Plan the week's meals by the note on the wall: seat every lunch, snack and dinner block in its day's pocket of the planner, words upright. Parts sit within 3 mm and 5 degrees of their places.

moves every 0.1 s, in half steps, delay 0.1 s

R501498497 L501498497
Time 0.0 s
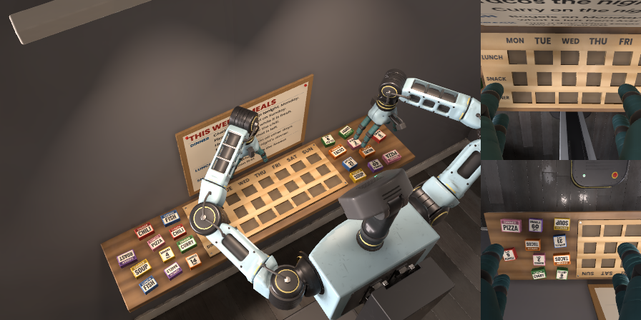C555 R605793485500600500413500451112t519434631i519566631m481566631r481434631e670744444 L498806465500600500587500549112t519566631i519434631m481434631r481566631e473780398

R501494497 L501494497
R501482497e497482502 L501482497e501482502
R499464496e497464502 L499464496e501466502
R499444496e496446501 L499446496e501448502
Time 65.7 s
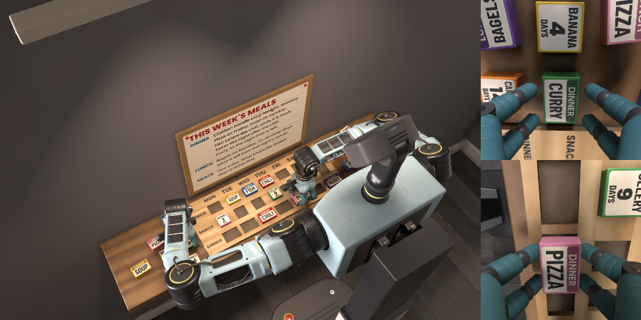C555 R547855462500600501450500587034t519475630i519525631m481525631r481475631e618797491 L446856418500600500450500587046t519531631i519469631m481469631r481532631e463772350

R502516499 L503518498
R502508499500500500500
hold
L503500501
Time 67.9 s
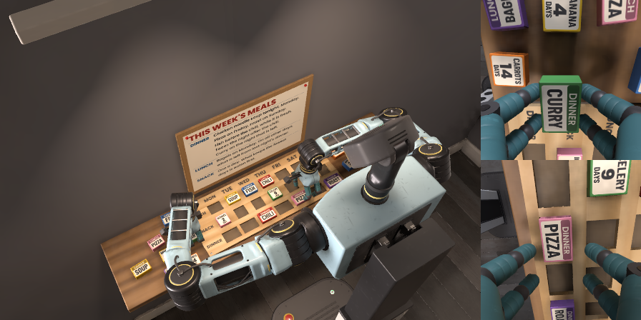C555 R554846468500600501460500592049t519468631i519532631m481532631r481468631e628792495 L455847422499600501450499587034t519525630i519474631m481475631r481525631e463770350

R607492589500550500500 L650490566e487548571
R610498590502552499500 L651498565499502498500e489554589
R609500591501552497500 L651498565
R609500591501552497500 L651498565
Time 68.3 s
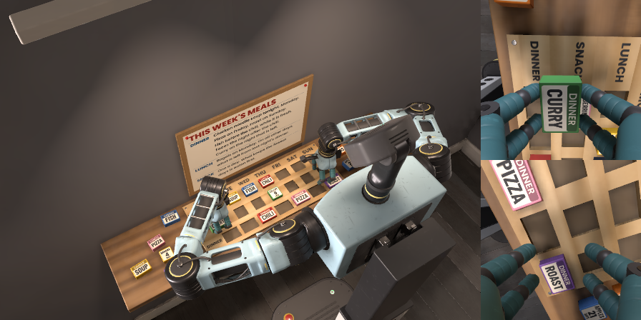C555 R571845483500600501488499599049t519468631i519532631m481532631r481468631e649787493 L480845433499600500450500587034t519525630i519474631m481475631r481525631e461779362

R609500591500552500500 L652498567
R610498590500552500500 L652500567
R610498590502552499500 L651500565
R609498588502550499500 L651500565
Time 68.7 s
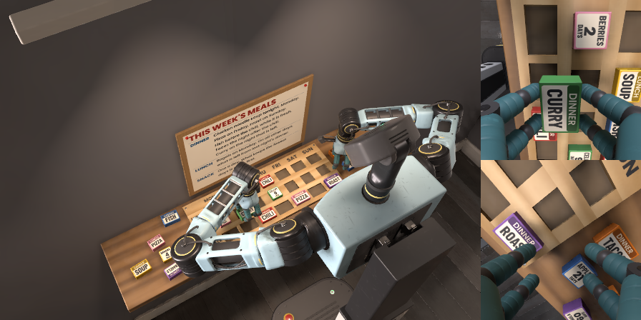C555 R589845498500600500518500598049t519468631i519532631m481532631r481468631e666780488 L505845445500600500451500587034t519525630i519474631m481475631r481525631e465790383

R607498589502550499500 L651500565
R607498589500550500500 L651498565
R607498589500552500500 L650498563
R607500589502552499500 L650500563
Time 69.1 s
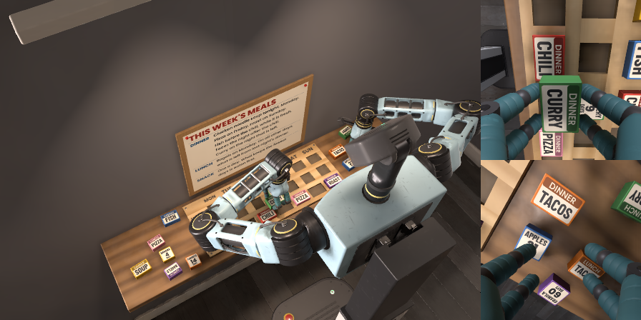C555 R607845513500600500546500589049t519468631i519532631m481532631r481468631e676774481 L530845456500600499451501587034t519525630i519474631m481475631r481525631e478798406

R604504587502550499500 L647504563
R598512582502548499500 L640512558
R585524571502542499500 L620522550
R566538552502532499500 L589532537
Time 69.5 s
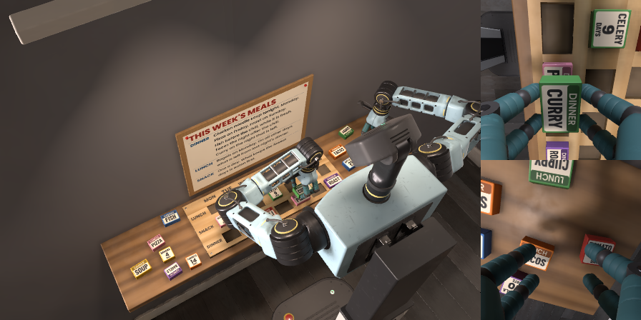C555 R624846528500600499569501572049t519468631i519532631m481532631r481468631e679772479 L554846467499600499451501587034t519525630i519474631m481475631r481525631e496800422

R541540533502520499500 L558532522
R519528514 L528524510
hold
hold
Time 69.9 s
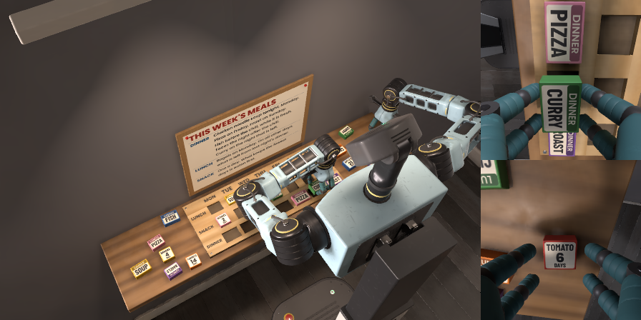C555 R631852534500600499577500563049t519468631i519532631m481532631r481468631e679773479 L564851471500600499451500587034t519525630i519474631m481475631r481525631e503801425

hold
hold
hold
hold
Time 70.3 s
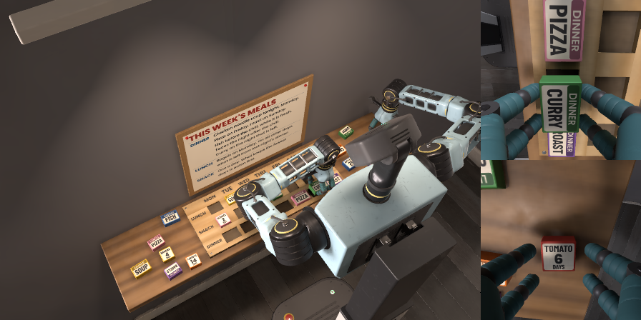C555 R631852534500600500577500563049t519468631i519532631m481532631r481468631e679773479 L564851471500600500451500587034t519525630i519474631m481475631r481525631e503802425

hold
R495496496 L497500495
L496500493
hold
L498498497
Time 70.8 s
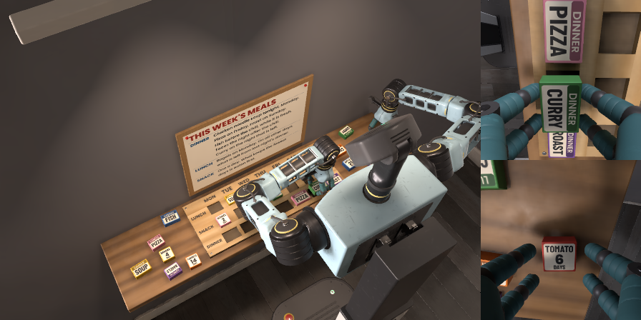C555 R631852534500600500577500563049t519468631i519532631m481532631r481468631e679773479 L564851471500600500451500587034t519525630i519474631m481475631r481525631e502802425

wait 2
R499500496 L499500498
R498508494500502500500 L497508499501502502500
R498518494 L496516501
R499526496 L497522499503502501500
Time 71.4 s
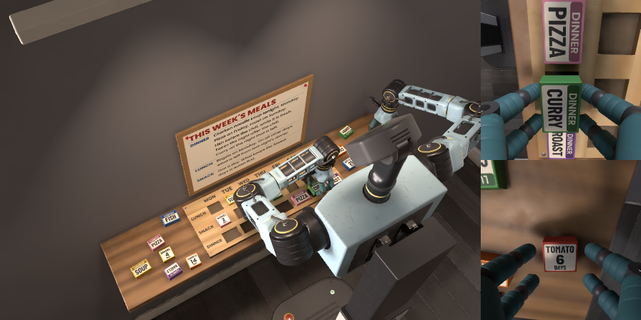C555 R631854534500600500578500563049t519468631i519532631m481532631r481468631e678773479 L563853471500600500451500587034t519525630i519474631m481475631r481525631e503802425

R498526497501500502500 L498522501
R498524497 L499520498
R498520497 L499516498
R501512497 L499510496
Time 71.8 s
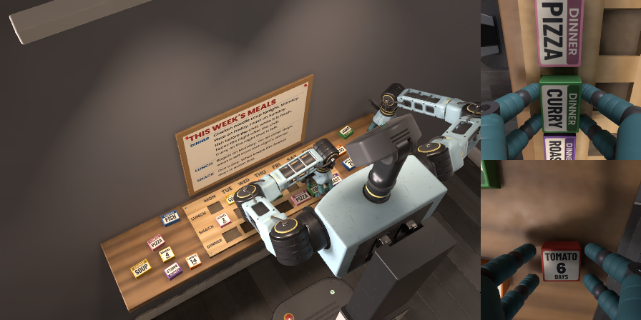C555 R630858534500600500578500563049t519468631i519532631m481532631r481468631e678775480 L563856471500600501452499588034t519524630i519474631m481475631r481525631e503803424

R501506497
hold
hold
hold
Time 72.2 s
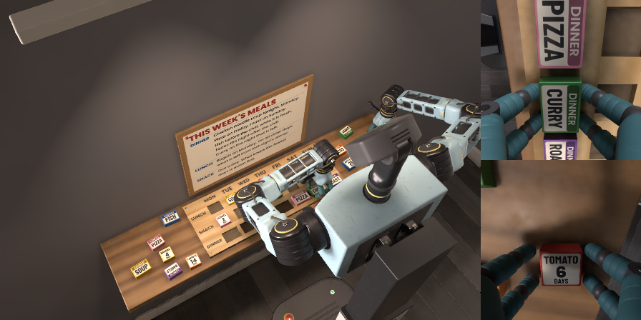C555 R631859533500600500578500563049t519468631i519532631m481532631r481468631e678775480 L563857471500600501452499587034t519525630i519474631m481475631r481525631e503803424

Rt500505501i500495500m500495500r500505500 Lt500489497i500519494m500519494r500482494
Lt500496499i500507498m500507498r500494498
Rt500505500i500495500m500495500r500505500 Lt500501500i500499500m500499500r500501500
Rt500505500i500495500m500495500r500505500 Lt500503500i500497500m500497500r500503500
Rt500501500i500499500m500499500r500501500 Li500497500
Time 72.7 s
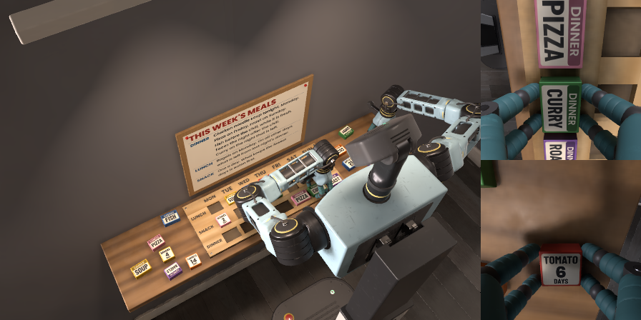C555 R631859534500600500578500563040t519472631i519528631m481528631r481472631e678775480 L563857471500600501452499587038t519527631i519473631m481473631r481527631e503803424

Rt500507499i500490498m500490498r500510498 Lm500498500
Rt500513496i500480494m500481494r500519494
Rt500517494i500473490m500474491r500525491
R501494497 L501496497
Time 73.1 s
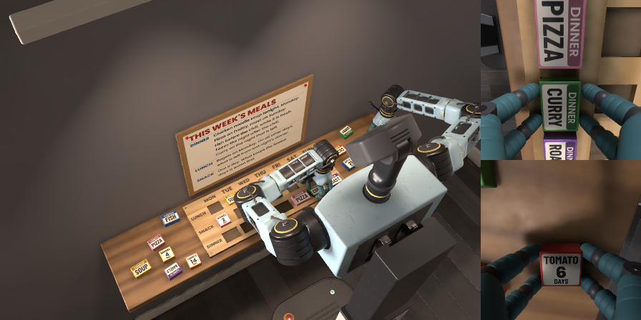C555 R631859534500600500578500563036t519474631i519527631m481527631r481474631e678775480 L563857471500600501452499587040t519528630i519471631m481471631r481528631e503803424

R501478497 L501480497m500499500
R497458495 L496462498
R482438488 L480444492t500501500r500501500
R462426475500502500500 L455438482
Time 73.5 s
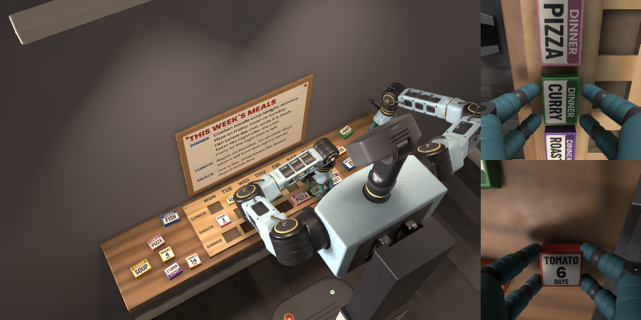C555 R630854533499600500578500563036t519474630i519527631m481527631r481474631e679773479 L563852471500600501452499587041t519528630i519471631m481471631r481528631e501802424

R427432452 L416446467500498500500
R395448433499504498500 L378460454t500501500
R372470419499504498500 L350476444497496499500
R363484413499506498500e450528540 L338488440497496499500
